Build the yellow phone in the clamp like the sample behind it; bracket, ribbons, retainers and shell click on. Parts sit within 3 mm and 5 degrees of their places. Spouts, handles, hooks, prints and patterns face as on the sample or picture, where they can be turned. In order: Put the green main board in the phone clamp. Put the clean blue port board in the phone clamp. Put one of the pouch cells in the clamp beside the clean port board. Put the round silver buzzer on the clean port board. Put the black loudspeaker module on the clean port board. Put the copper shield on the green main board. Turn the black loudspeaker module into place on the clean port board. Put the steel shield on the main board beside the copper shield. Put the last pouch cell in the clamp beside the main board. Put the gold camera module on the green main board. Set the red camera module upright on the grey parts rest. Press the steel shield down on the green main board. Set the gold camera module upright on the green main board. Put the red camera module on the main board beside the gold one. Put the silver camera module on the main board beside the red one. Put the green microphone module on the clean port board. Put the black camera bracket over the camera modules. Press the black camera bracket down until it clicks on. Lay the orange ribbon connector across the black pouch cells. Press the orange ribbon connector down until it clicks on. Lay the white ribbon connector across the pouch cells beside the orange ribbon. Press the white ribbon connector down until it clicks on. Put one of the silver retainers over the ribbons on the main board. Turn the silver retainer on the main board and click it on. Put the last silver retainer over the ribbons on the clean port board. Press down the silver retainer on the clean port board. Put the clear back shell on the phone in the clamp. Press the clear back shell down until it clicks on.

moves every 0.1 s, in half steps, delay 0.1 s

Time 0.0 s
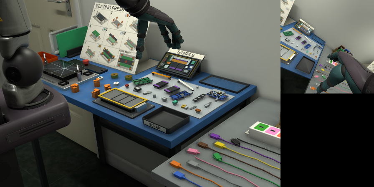C524 R509584506500600500577500564096t515488623i521606624m504606625r487607622l472604602e411505514

hold
B500495500
B500482500
B500466500
B500453500
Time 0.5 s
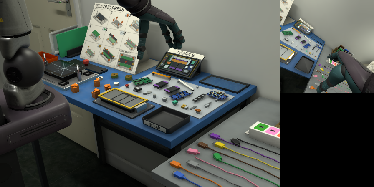C524 R511583504500600500577500564096t515488623i521606624m504606625r487607622l472604602e413505512

R505502493 B500450500
B500456500
B499470500
hold
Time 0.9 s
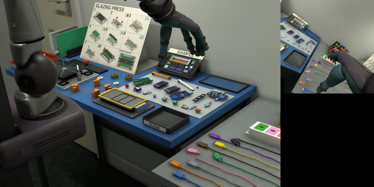C524 R524584487500600500577500564096t515488623i521606624m504606625r487607622l472604602e425505497

hold
hold
hold
hold
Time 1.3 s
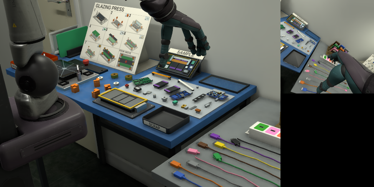C524 R524583487500600500577500564096t515488623i521606624m504606625r487607622l472604602e426505495

hold
hold
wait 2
R500492500e500492500
R500478500e500478500
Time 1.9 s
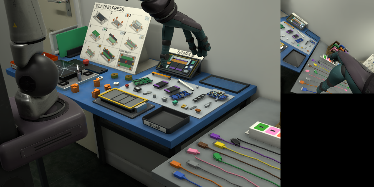C524 R524584487500600500577500564096t515488623i521606624m504606625r487607622l472604602e427505495

R500460500e500462500
R498444499e497450501
R498434499e496444501
R498432499e497442501
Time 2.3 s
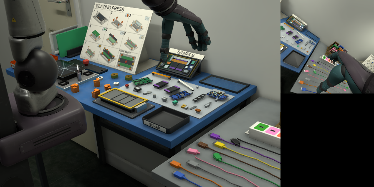C524 R524579487500600500577500564096t515488623i521606624m504606625r487607622l472604602e427500495

R500436500e500442500
R501442498e500442500
R500442500e500444500
R498446499e500444500
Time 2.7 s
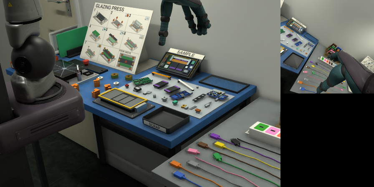C524 R524568487500600500577500564096t515488623i521606624m504606625r487607622l472604602e426491495

R498444499e500444500
R498446499e500444500
R500444500e500444500
R500450500e503444499
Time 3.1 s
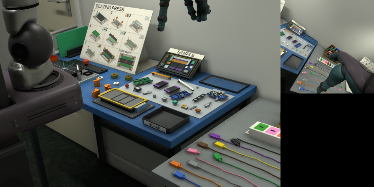C524 R524559487500600500577500564096t515488623i521606624m504606625r487607622l472604602e426482495

R500460500e504448499
Re504464499
hold
hold
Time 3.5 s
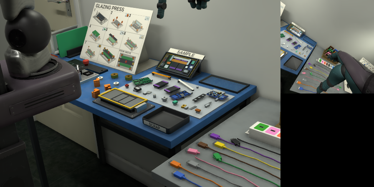C524 R524552487500600500577500564096t515488623i521606624m504606625r487607622l472604602e427474495

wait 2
Rm500499500
Ri498500500m500485500r500492501l500499501
Ri496500500m500453485r500462496l502480507
Ri495500500m501445465r502437471l505448498
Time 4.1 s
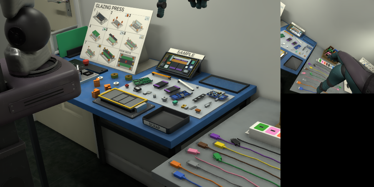C524 R524552487500600500577500564096t515488623i521606624m504603625r487605622l472604602e427473495

Rm502457453r502446450l507437471
Ri498500500m502481463r502472451l505457452
Rr501495472l502486460
Rl500500482
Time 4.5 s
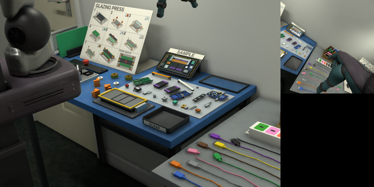C524 R524552487500600500577500564072t515488623i516604624m506545580r489540577l479538579e427473495

Rr500501497l500501496
R499504502497500501500t500511501i500489501r500500498l501500498
R500510506494502504500
R503524516488506509500t500513501i500487500
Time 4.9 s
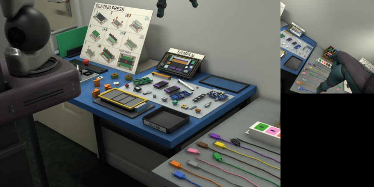C524 R524552487500600500577500564068t515490624i516603625m506543574r490540567l478539561e427473495

R505536523481508512500t500510496i499487489
R509550535473512511500t500512490i500486484
R511560546464512511500t501513483i501489484
R515570558459512507500t501509486i502490492
